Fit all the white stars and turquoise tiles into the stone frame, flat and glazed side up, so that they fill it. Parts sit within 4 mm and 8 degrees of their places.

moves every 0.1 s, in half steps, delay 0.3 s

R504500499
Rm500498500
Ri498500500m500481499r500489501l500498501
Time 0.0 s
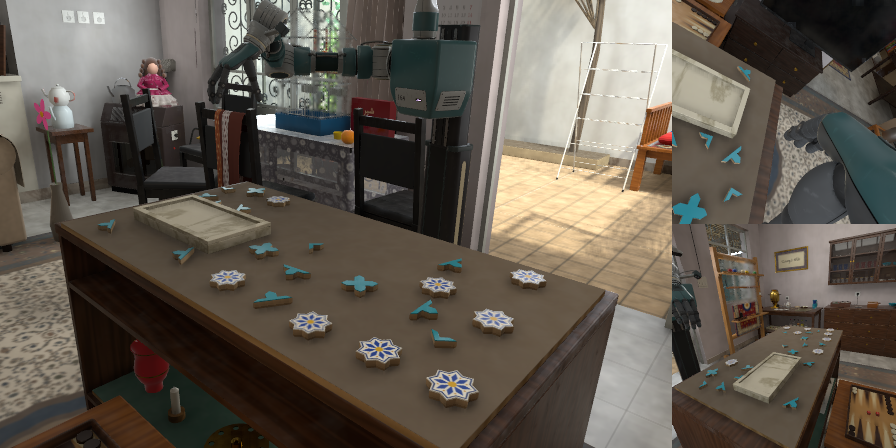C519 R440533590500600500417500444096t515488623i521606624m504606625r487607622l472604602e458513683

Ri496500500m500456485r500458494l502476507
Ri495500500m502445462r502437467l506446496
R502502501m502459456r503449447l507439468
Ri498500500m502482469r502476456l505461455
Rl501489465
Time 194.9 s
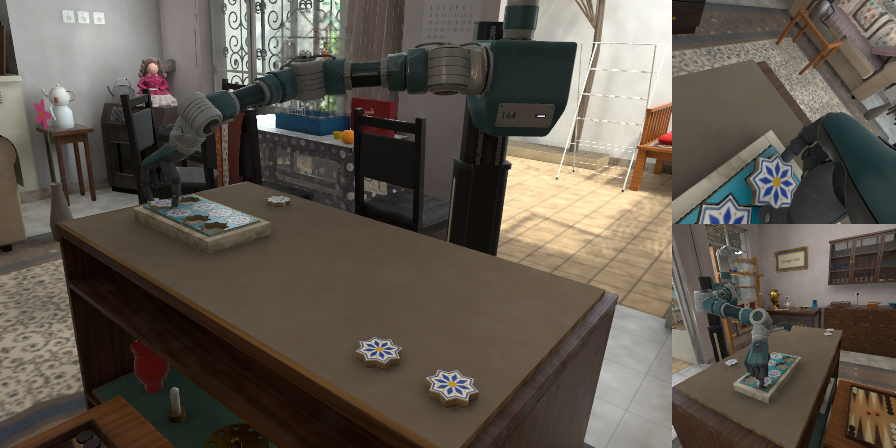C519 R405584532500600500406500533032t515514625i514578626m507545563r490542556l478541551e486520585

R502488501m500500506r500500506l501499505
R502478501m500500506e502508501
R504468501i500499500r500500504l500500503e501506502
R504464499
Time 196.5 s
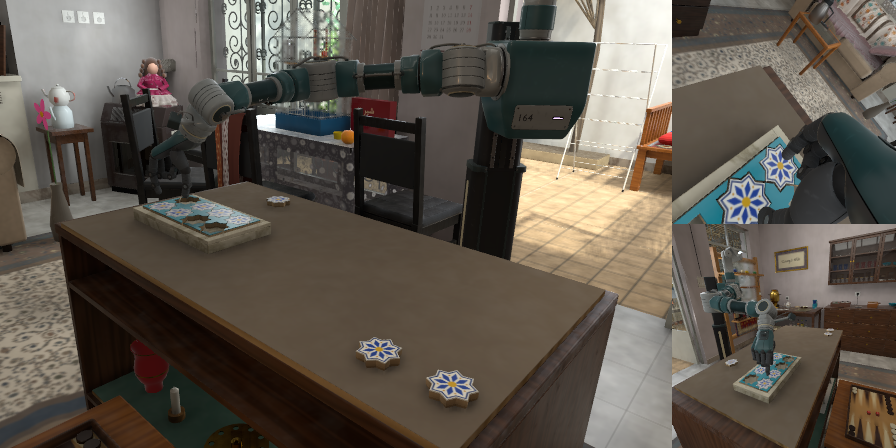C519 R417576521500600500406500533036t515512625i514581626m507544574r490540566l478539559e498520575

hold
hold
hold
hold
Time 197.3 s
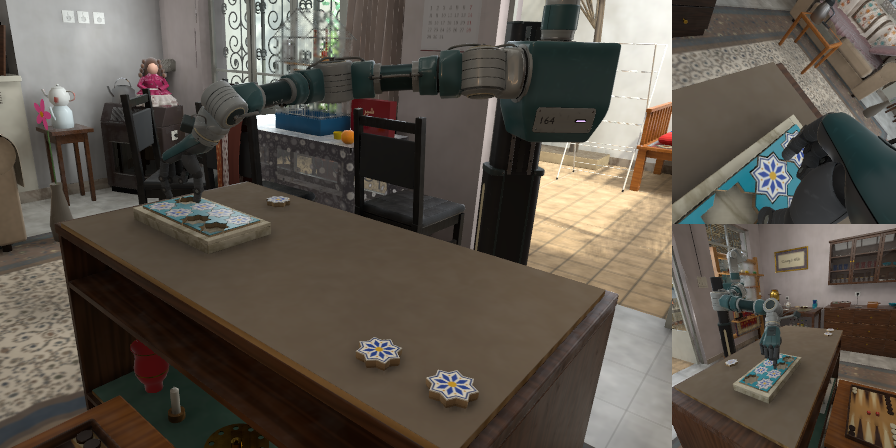C519 R421576517500600500406500533036t515512625i514581626m507544574r490540566l478539559e503520571

hold
R512494510500506500500t500496500i500504500
R521492521500512500500t500494500i500506500
R538494540500524500500
R554498558500534500500
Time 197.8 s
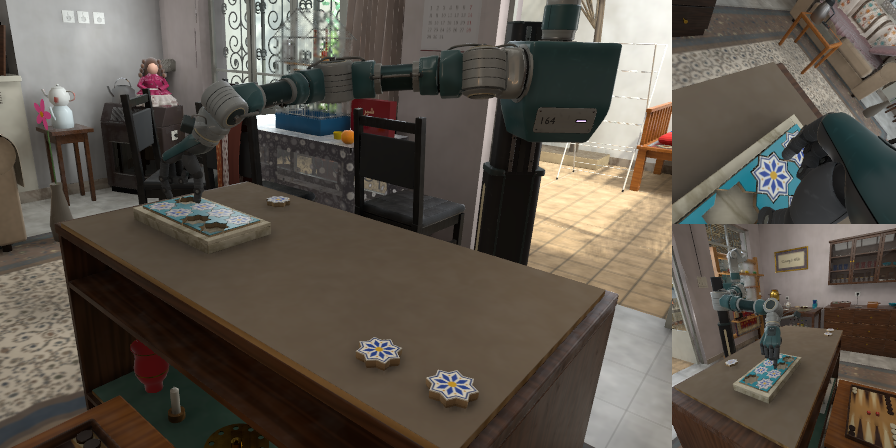C519 R421576517500600500406500533036t515512625i514581626m507544574r490540566l478539559e503520570

R570500575500546500500e518514553
R579502586500552500500e524520559
R584502590500554500500e526510560
R586502590501556498500e523474557
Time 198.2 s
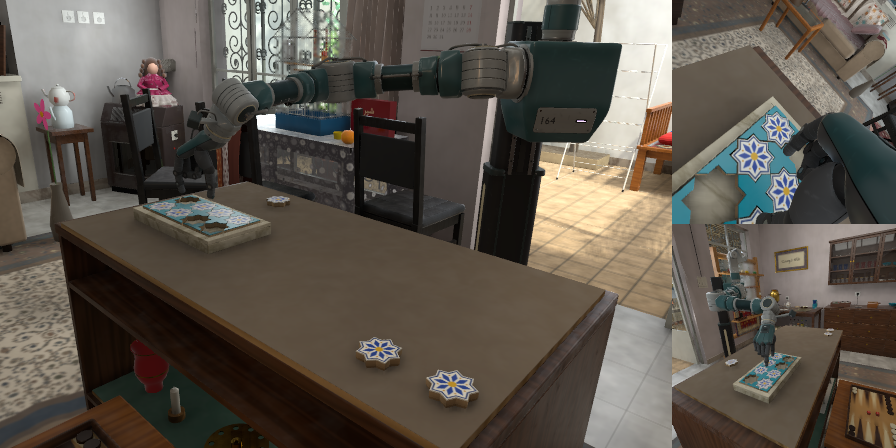C519 R430575526500600500414500552044t515506625i514587626m507544574r490540566l478539559e506522581

R586502590501556498500e521440554
R584502590501556498500e523428550
R582508589501554498500
R578518581501552498500e524434532
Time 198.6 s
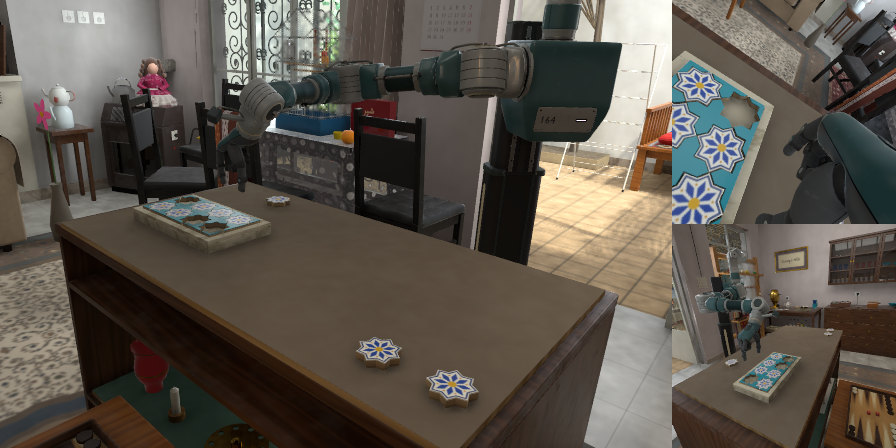C519 R448575545499600500441500581044t515506625i514587626m507544574r490540566l478539559e512518595

R562538564501542498500e513430512
R543550544501528498500e506456502
R523550521501516498500e499496498
R510536509
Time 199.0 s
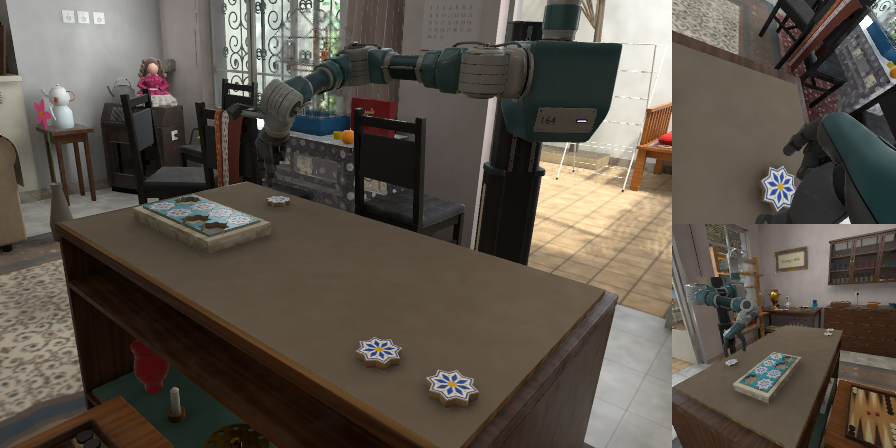C519 R464578563499600500476500597044t515506625i514587626m507544574r490540566l478539559e518504603

R504520501
hold
hold
hold
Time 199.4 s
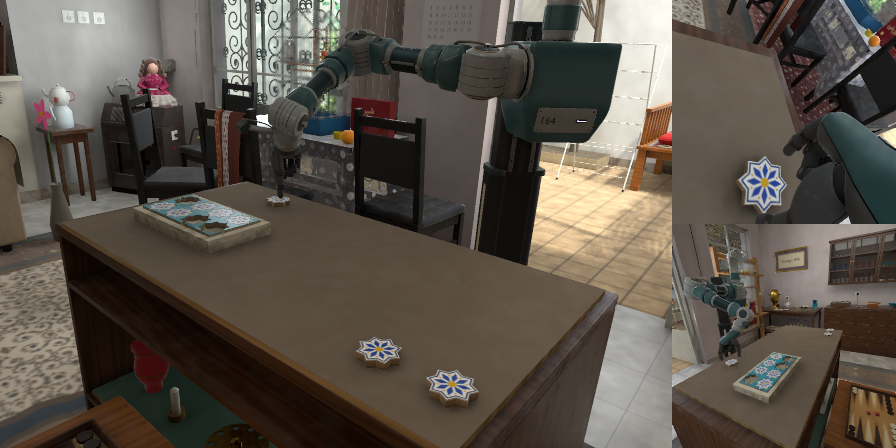C519 R468586567500600500485500599044t515506625i514587626m507544574r490540566l478539559e517504603

hold
hold
R501502496
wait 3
R498510499t500504500i501498500
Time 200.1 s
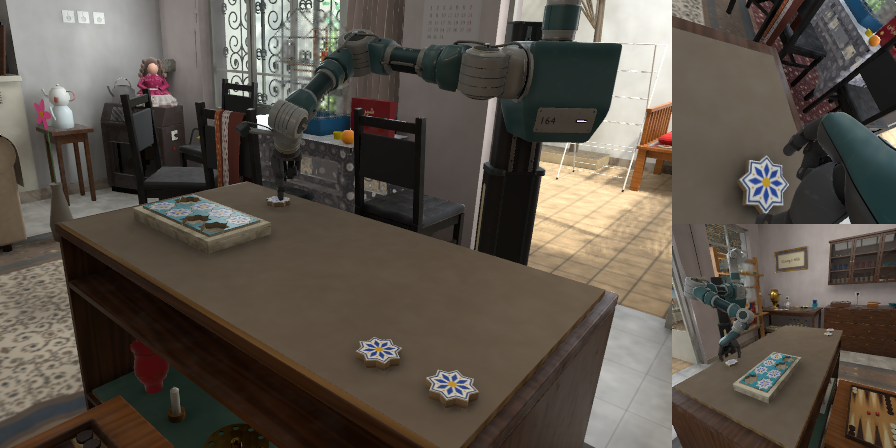C519 R468587567500600500485500599044t515506625i514587626m507544574r490540566l478539559e517504602

R496520501500498500500
R496524499t500504500
R501522498t500503500i500498500
Rt500503500i500497500
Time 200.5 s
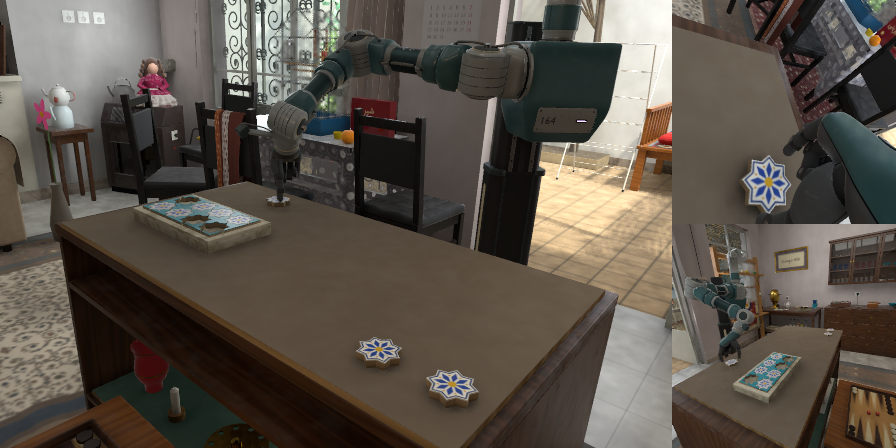C519 R467589568500600500485500599041t515509625i515586626m507544574r490540566l478539559e516505601

R502504501t500503500
Rt500503500i500497500
Rt500503500i500497500
Rt500503500i500496500
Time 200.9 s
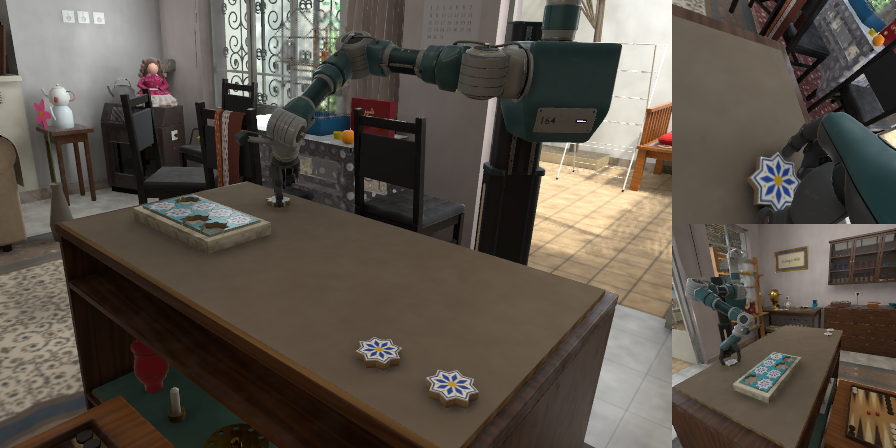C519 R467592568500600500484500599037t515512625i515583626m507544574r490540566l478539559e516505601

Rt500504500i500495500
Ri499495500
Rt500499500i499498500
Rt500504499i500495499
Rt501509498i502491498m500500497r500500497l501500498
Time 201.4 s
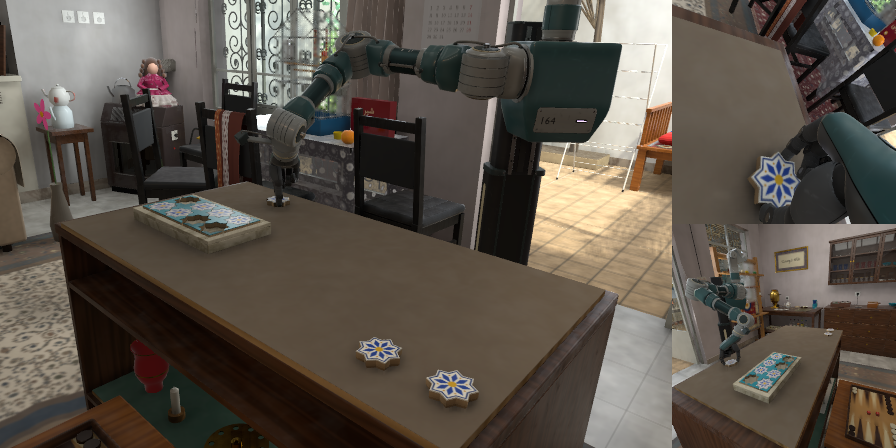C519 R467592568500600500484500599031t515515625i515578626m507544574r490540566l478539559e516505601

R503498497t501514498i502488498
R503484497m500500497r500500497l501501497
R499464498500498500500i501488498m500500497r500500497e506494508
R482448490500488500500i501487498m500500497l501500498e507484506
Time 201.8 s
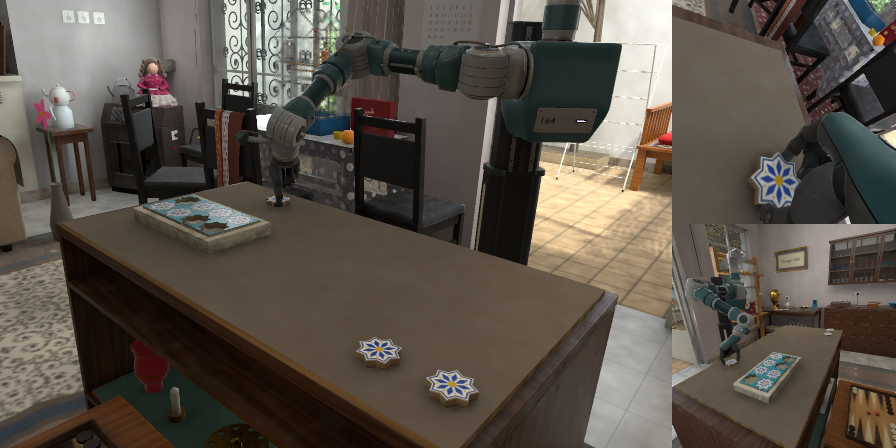C519 R467592568500600500484500599029t515516624i515577625m507544572r490541564l479539558e516505601

R458442479500474500500m500500497r500500497l500500498e498482493
R427458464500454500500e486486477
R404478451500440500500m500500497r500501497l500500498e479494467
R393492445499434502500e475500459
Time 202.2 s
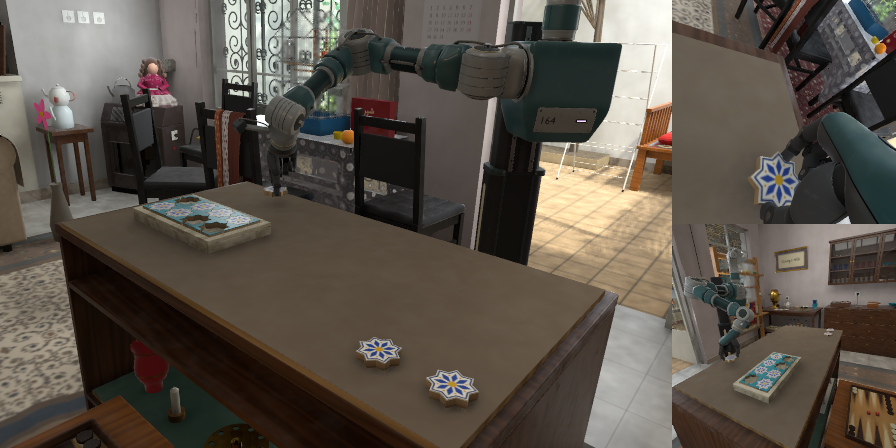C519 R464583566500600500478500598029t515516624i516576625m507544569r490540561l479540555e517504602

R391498445501432502500m500500497r500501497l500501498e475510459
R391500445501430502500e475512457
R395502446499432502500e476516455
R407506454499442504500m500501499r500501499l500501499e479522458
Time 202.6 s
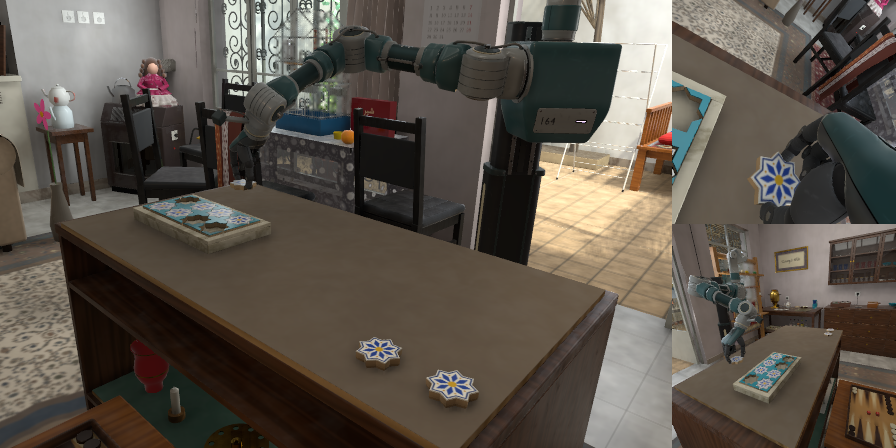C519 R441579555501600500435500576029t515516624i515576625m507544565r490541558l479540553e512503594

R423510463499452504500e479526458
R447516474499466502500
R470518483499478502500
R488512490
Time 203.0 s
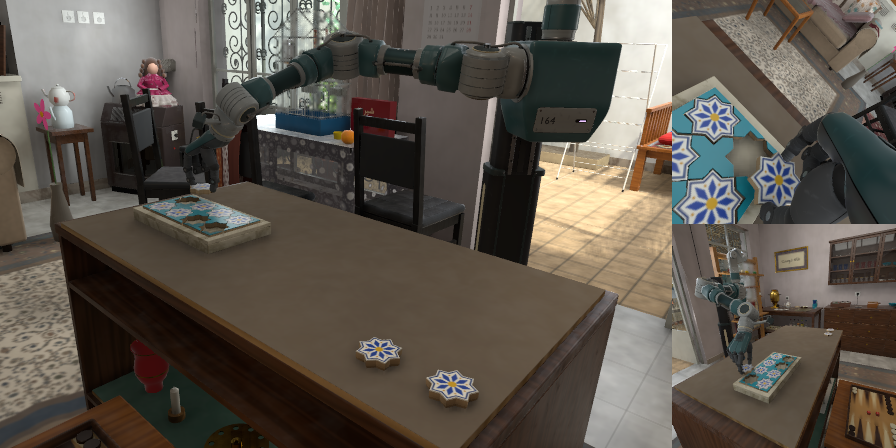C519 R422580547501600501411500545029t515516624i515576625m507544564r490542557l478541552e508505587

hold
R504500501499500502500
R504500501
R502502501
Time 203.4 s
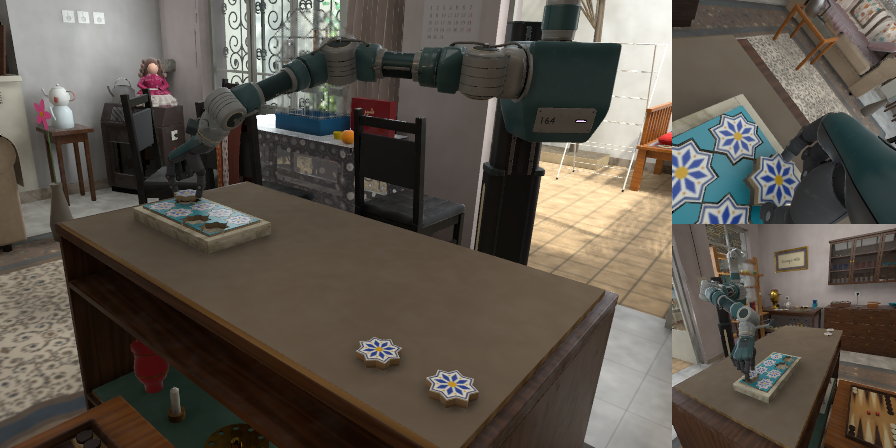C519 R416582544501600500405500533029t515516624i515576625m507545563r490542556l478542551e506508582

R502506501
R502508501
R502510501
R502512501
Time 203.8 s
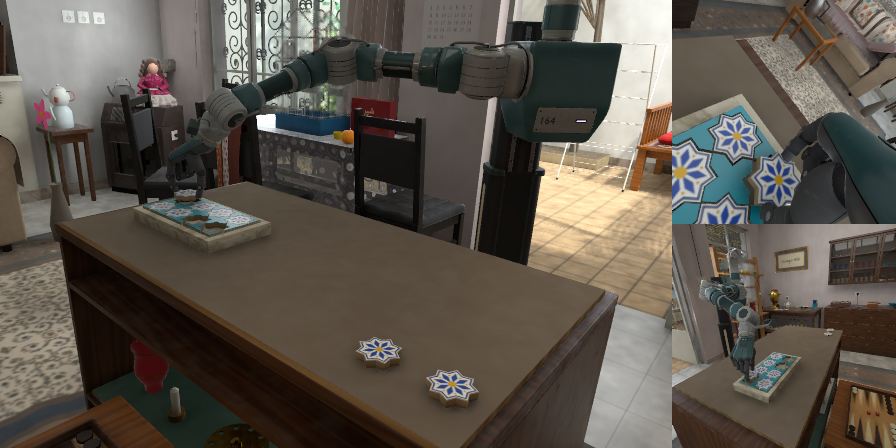C519 R416582544500600500405500533029t515516624i515576625m507545563r490542556l478542551e506508582

hold
hold
Rt500509499i500491499
R502500499t500503500i500497500
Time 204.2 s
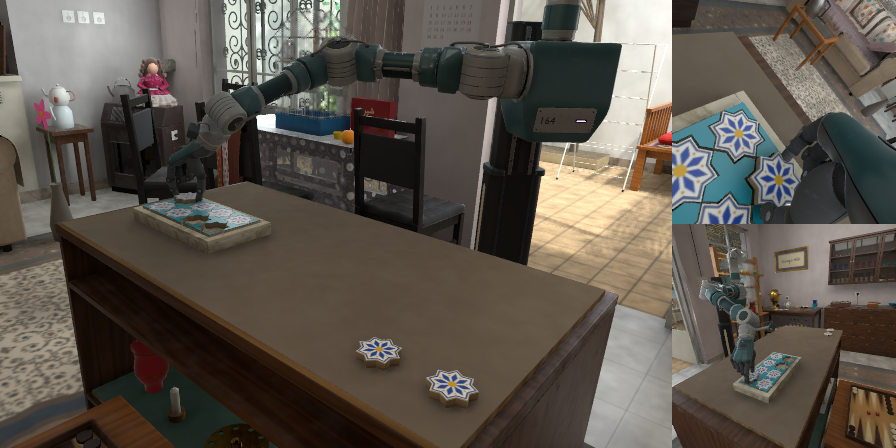C519 R416584544500600500405500533029t515516624i515576625m507545563r490542556l478542551e506509582

Rt500499500i500501500
Rt500499500
Rt500498500i500502500
Rt500498500i500502500
Rt500497500i500503500
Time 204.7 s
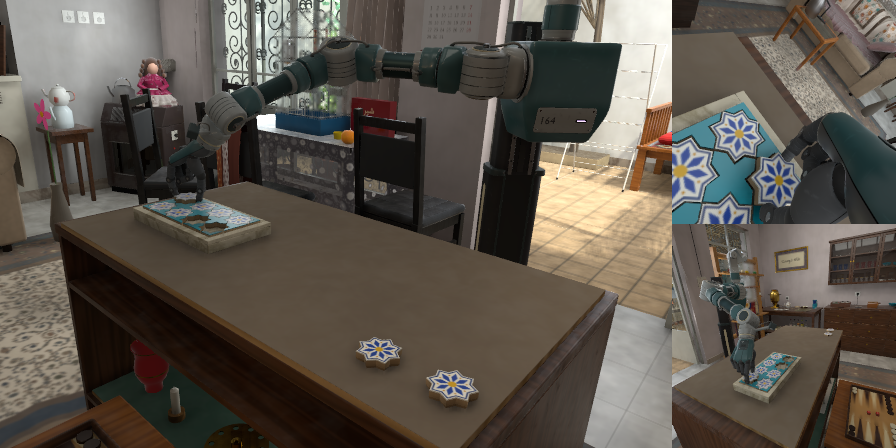C519 R416584544500600500405500533031t515515624i515577625m507545563r490542556l478542551e506509581

hold
R504498499i500502500m500499504r500499502l500499501
R506486495t500494500i500507500m500500506r500498506l501497503
R512474487m500500506l501498505
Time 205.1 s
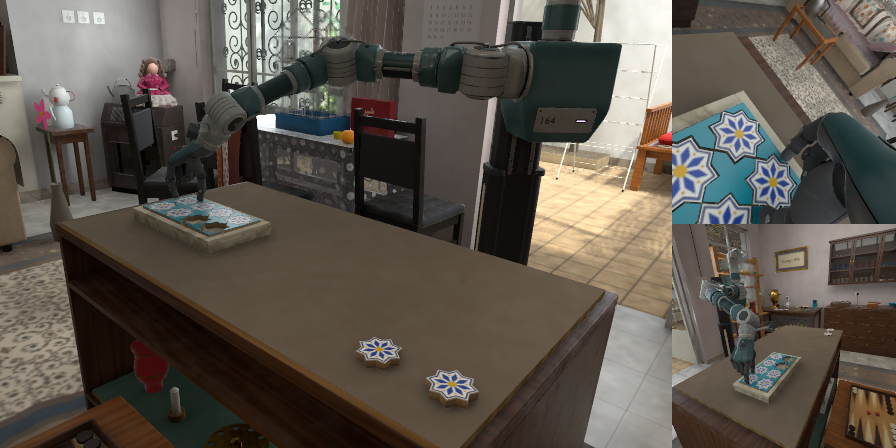C519 R416584544500600500405500533036t515512624i515580625m507545563r490542556l478542551e506509581

R532478462500494500500m500500506l500499503
R553490432500486500500m500499505r500500502l500500502e501494502
R570498410500482500500r500500502l500500502e499502498
R578500398500480500500
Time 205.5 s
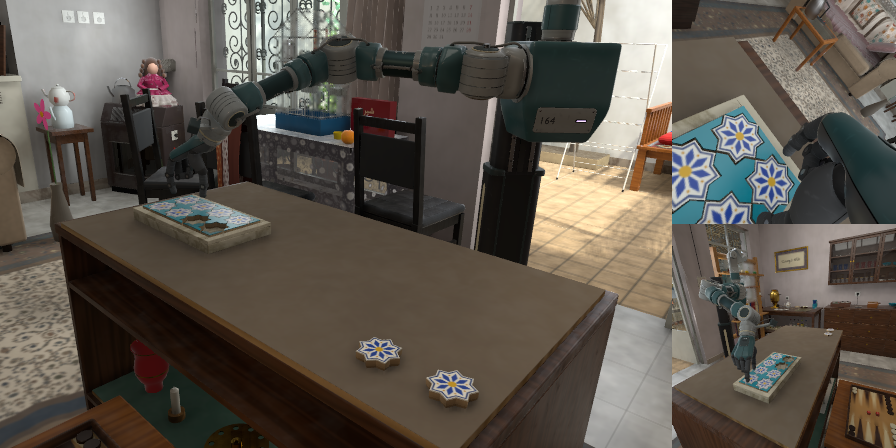C519 R417581542500600500405500532044t514507624i515587625m507544569r490540562l479539555e506508582

R581502395500480500500r500500502
R584502393500480500500m500500501r500500502l500500502e490504472
R583502395501480498500e489510467
R581500395501480498500
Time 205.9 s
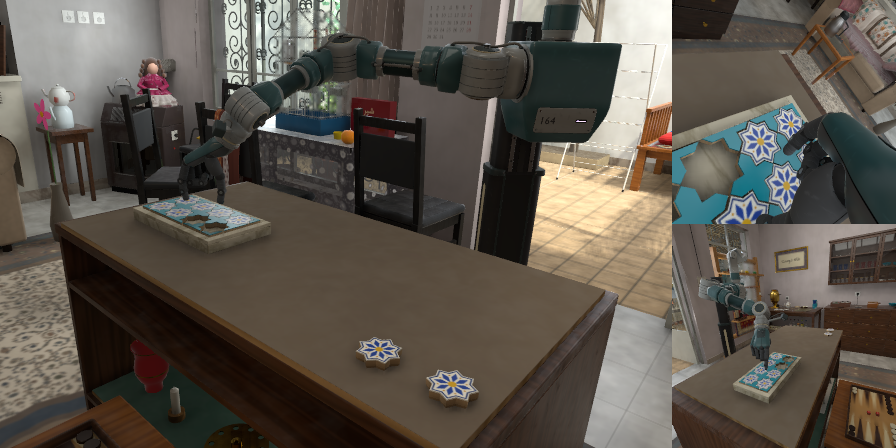C519 R434580520499600500402499518045t515506624i515587625m507543574r490540564l478539557e506506581

R581502397500480500500
R583502395500480500500
R583500395498478499500
R581500397498478499500
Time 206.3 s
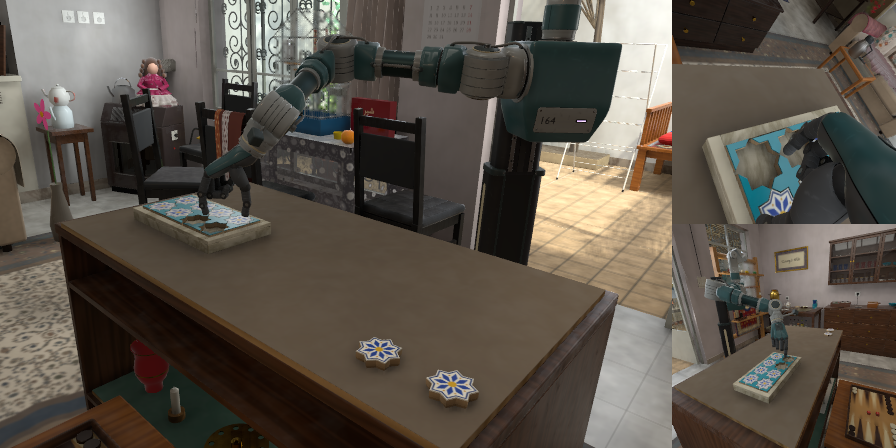C519 R449580501500600501400500505045t515506624i515587625m507543574r490540566l478539559e504507576

R580502399500480500500
R581502397500480500500
R583500395500480500500
R583500397500480500500
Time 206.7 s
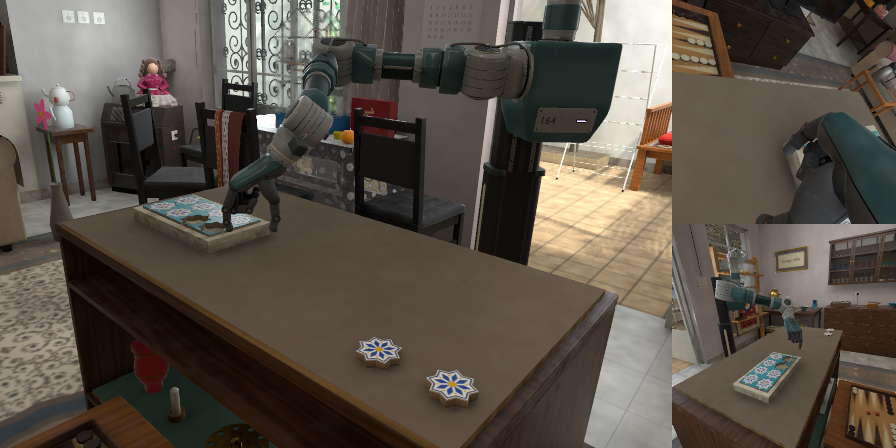C519 R468580475499600500401499488045t515506624i515587625m507543574r490540566l478539559e501510560

R583500397500480500500
R580500399500480500500
R580500399498480499500e518512410
R580500399498480499500e524510411
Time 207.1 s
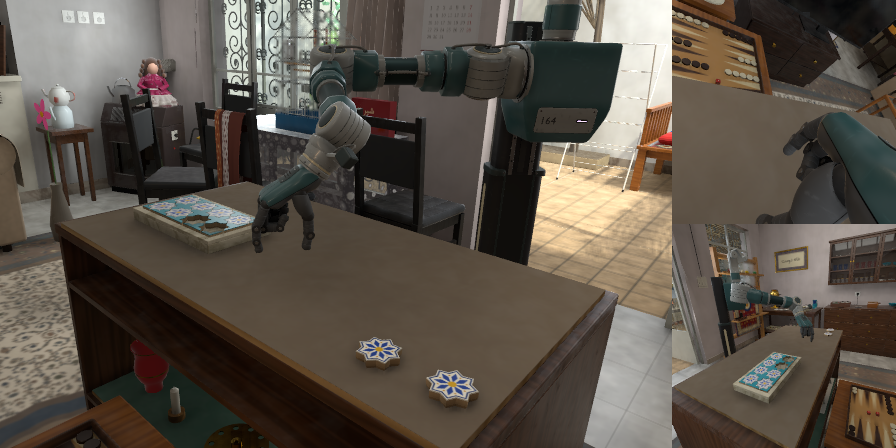C519 R485580453500600500404500473045t515506624i515587625m507543574r490540566l478539559e501514541

R583498397498480499500e531510409
R582500399500480500500e538510407
R581498397500480500500
R580500399499478502500
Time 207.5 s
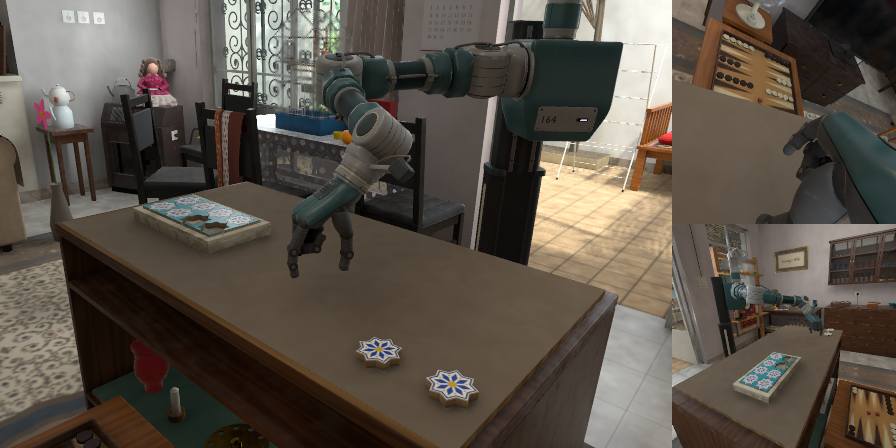C519 R502580431500600500409500459045t515506624i515587625m507543574r490540566l478539559e506517522

R582500399498478501500
R582500399498480499500
R582500399498480499500
R579504402498480501500
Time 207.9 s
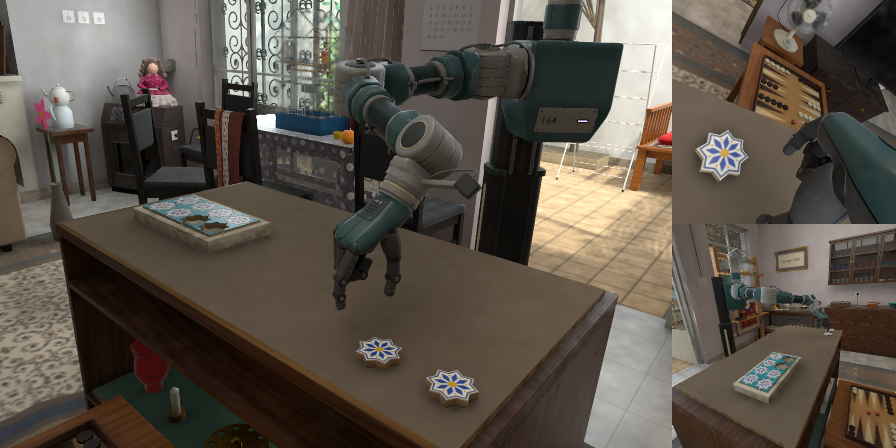C519 R516580411500600501415500447045t515506624i515587625m507543574r490540566l478539559e514519507

R569514416498484501500
R555524433500486500500
R533530460
R516530482498496501500
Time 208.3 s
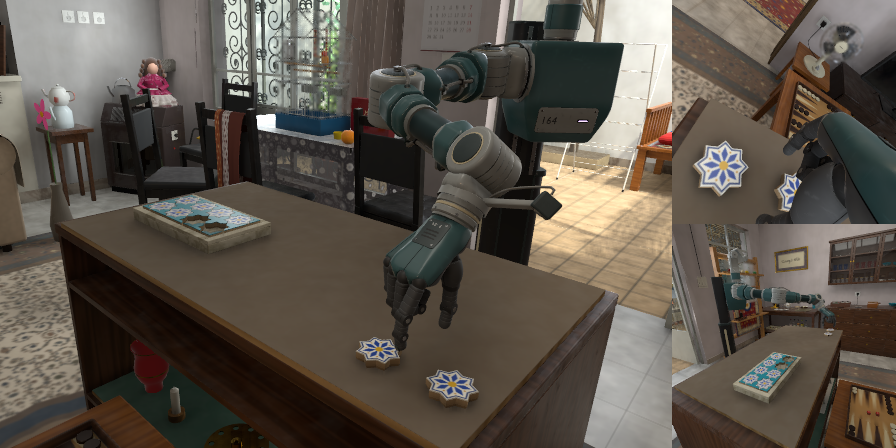C519 R533581389500600500424500435045t515506624i515587625m507543574r490540566l478539559e529521489

R503520497
hold
hold
hold
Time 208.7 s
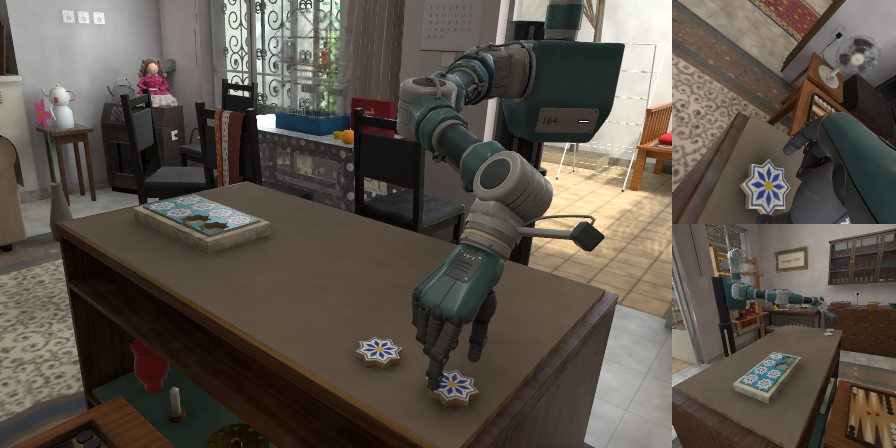C519 R539587381500600500427500431045t515506624i515587625m507543574r490540566l478539559e542525480

hold
hold
R503500505
R502500507
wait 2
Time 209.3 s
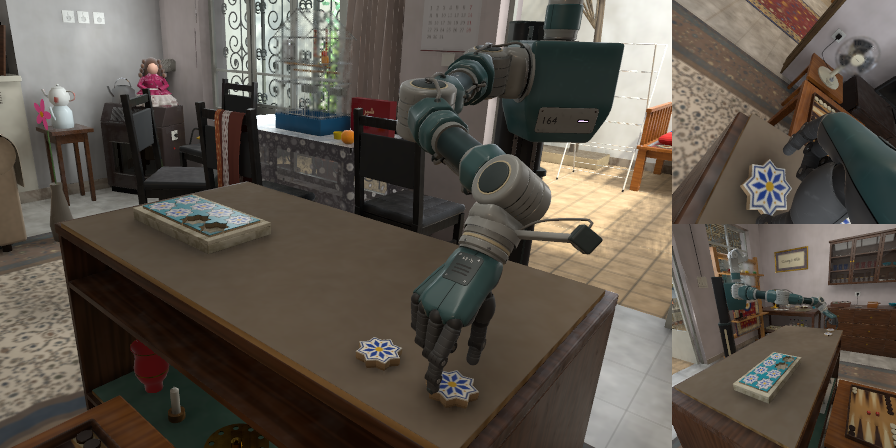C519 R539587381500600500427500431045t515506624i515587625m507543574r490540566l478539559e541525480

hold
R503510503500498500500t501505500i500495500
R503520505500496500500
R503524505i500495500
R501520502t500504500i500495500
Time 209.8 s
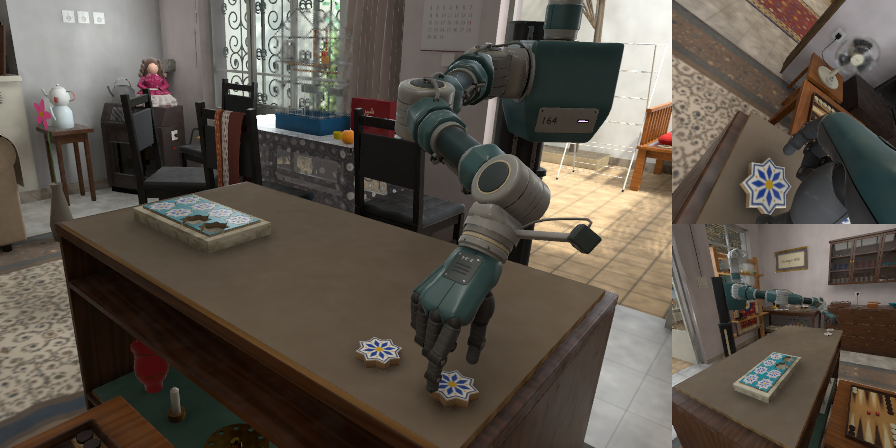C519 R539587381500600500427500431045t515506624i515587625m507543574r490540566l478539559e541525481

Rt500504500i500495500
R501504502i500495500
Rt500504500i500495500
Rt500504500i500495500
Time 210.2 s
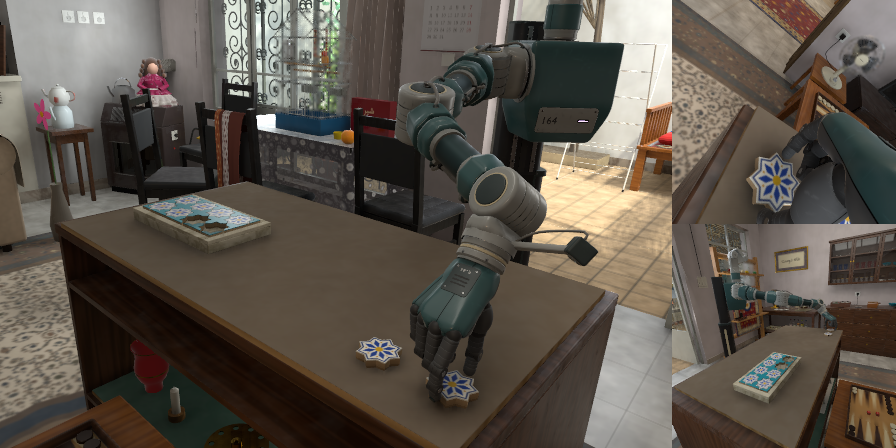C519 R539592382500600500429500430035t515512624i515580625m507543574r490540566l478539559e542527481

Rt499500500i500499500
Rt500504500i500495500m500500499l501500500
Rt501509499i501490499m500500497r500500497l501500498
Rt501513499i501488498
Rm500500497l501500497
Rt501514498i502487497m500500497r500500497
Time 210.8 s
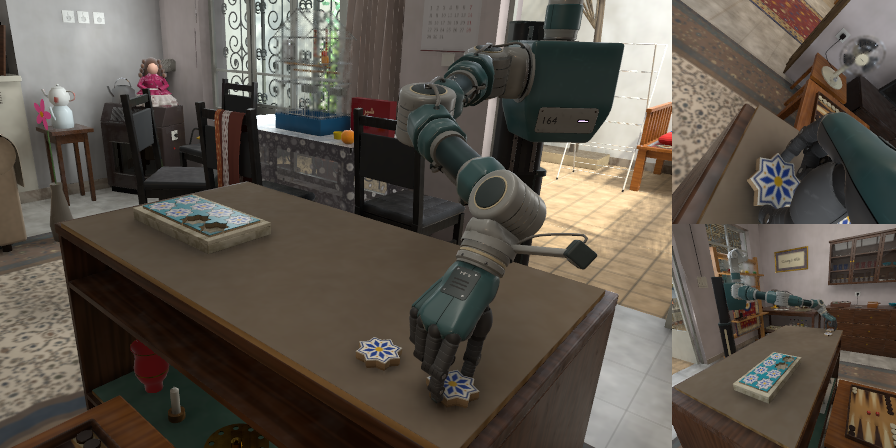C519 R539592382500600500428500430030t515514624i515576626m507543573r490540565l479539559e542527481

R503496503m500500497l501500498
R503482503m500500497r500500497l500500498
R498462506i501487498m500500497r500500497l500500498
R486446521
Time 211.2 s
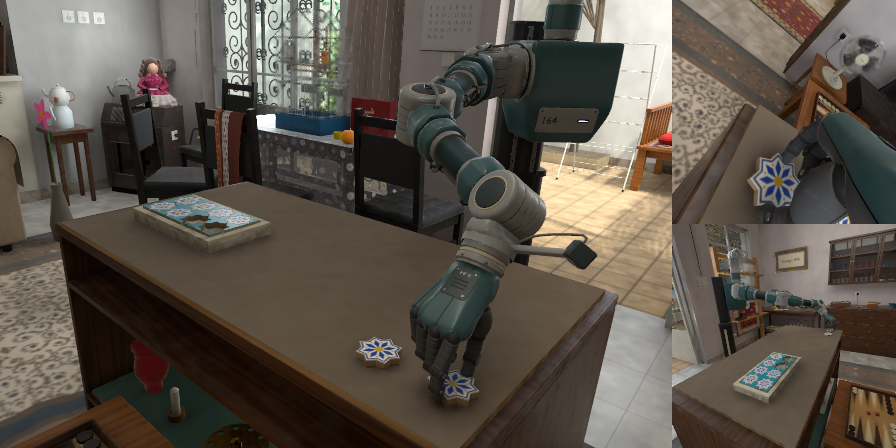C519 R539592382500600500429500430029t515515624i515575625m507543570r491540562l479539556e542527481

R472440540500502500500m500500497r499501497l500501498
R447454566500506500500
R430476588500508500500
R419492599501508498500m500501498r500501499l500501499
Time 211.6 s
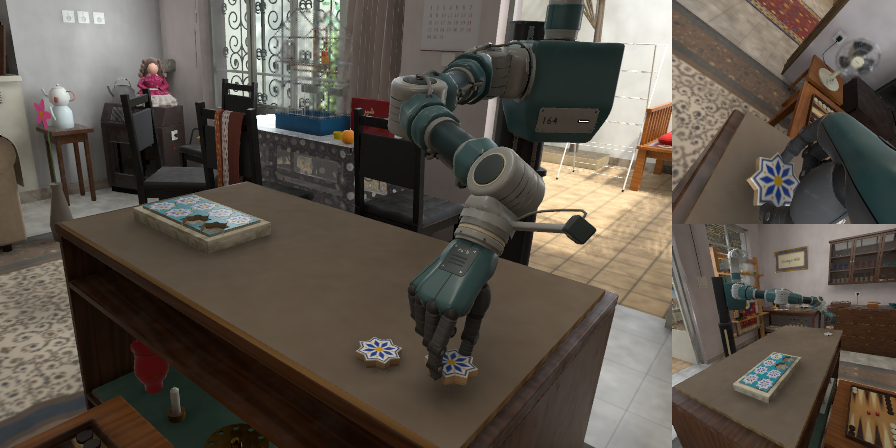C519 R537584384499600500428500430029t515516624i515576625m507543566r491540559l479539554e538524482

R418498601501508498500
R421502600500508500500
R422502600502508501500m500501499r500501499l500501499
R421500600502508499500
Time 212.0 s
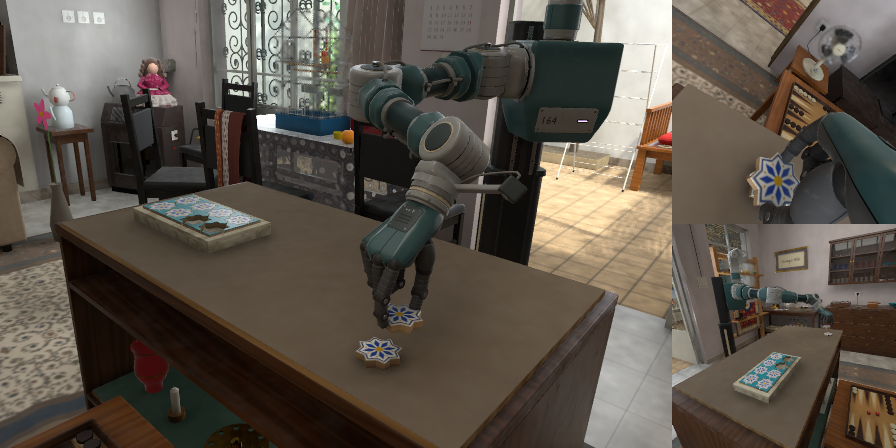C519 R522579402500600499425500434029t515516624i515576625m507544564r490541557l478541552e521520497

R419500599501508498500
R419500599500508500500
R421500600502508501500
R421500600502508501500
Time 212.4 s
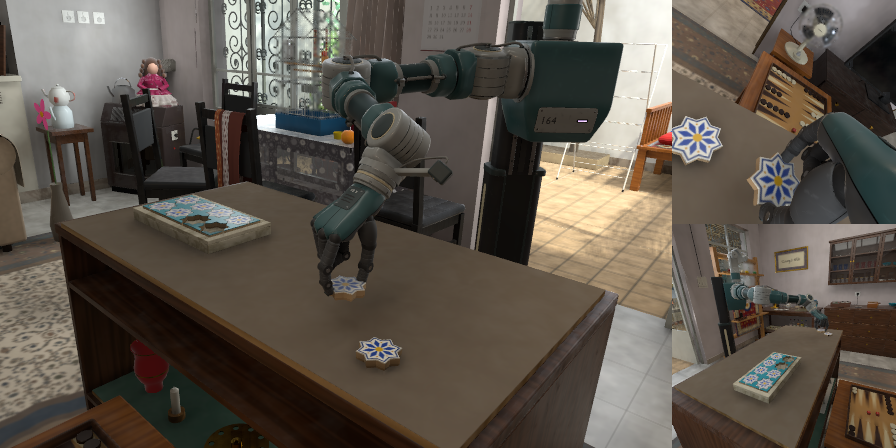C519 R502579426500600500421500439030t515516624i515576625m507545562r490542556l478542551e506517523

R421500600500508500500
R419500599500508500500
R421500600500508500500e493484588
R421500600500508500500e500486585
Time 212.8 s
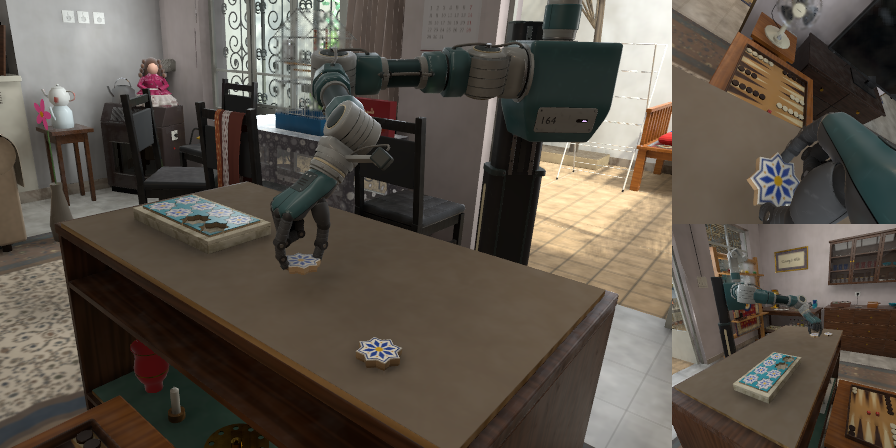C519 R485579447500600500417500444030t515516624i515576625m507545562r490542556l478542551e501513543

R421500600500508500500e505488583
R419500599500508500500e508488573
R419500599502508501500e511488568
R421500598502508501500e513488562
